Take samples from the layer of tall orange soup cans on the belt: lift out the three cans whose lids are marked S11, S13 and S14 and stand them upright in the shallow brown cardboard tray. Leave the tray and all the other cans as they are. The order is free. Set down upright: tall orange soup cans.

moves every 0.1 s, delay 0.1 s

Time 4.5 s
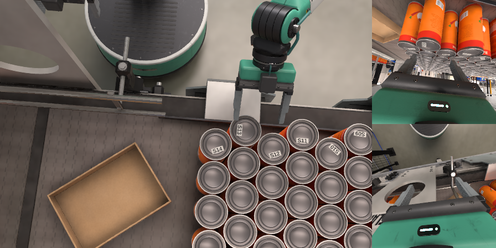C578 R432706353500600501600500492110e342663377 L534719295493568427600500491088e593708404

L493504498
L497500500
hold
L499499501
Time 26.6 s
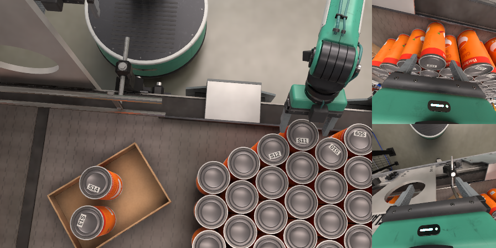C578 R432706353500600501600500492110e342663377 L564733291497590457600500492088e591707401

L498516497
L499508498
L499501500
L499499501500500500460
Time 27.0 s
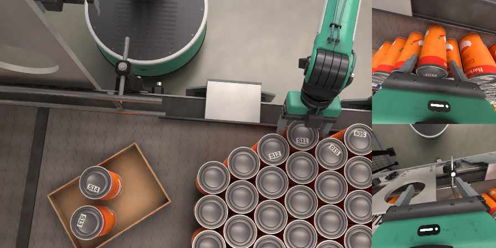C578 R432706353500600501600500492110e342663377 L563739290497590457600500492088e590709401

L499499501500500500460
L500499501500500500460
L499499501500500500490
L499499501500500500490
L499499501500500500490
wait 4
L499488502
L499474503
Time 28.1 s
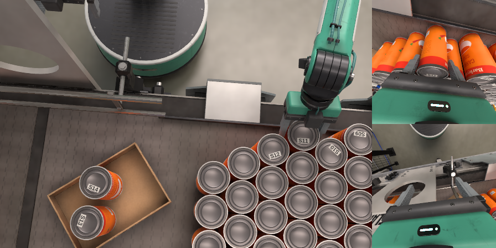C578 R432706353500600501600500492110e342663377 L563739290496590457600500492074e590709401

L499456503499501500500e501484494
L499443506499502500500
L499437506498503500500
L499437504498505500500
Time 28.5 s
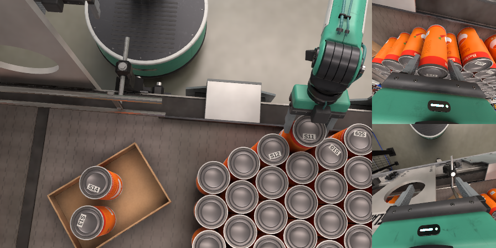C578 R432706353500600501600500492110e342663377 L564725291496591458600500490074e591704399

L498439503499507500500
L495441502499508500500
L483446497499508500500
L470454492499508500500
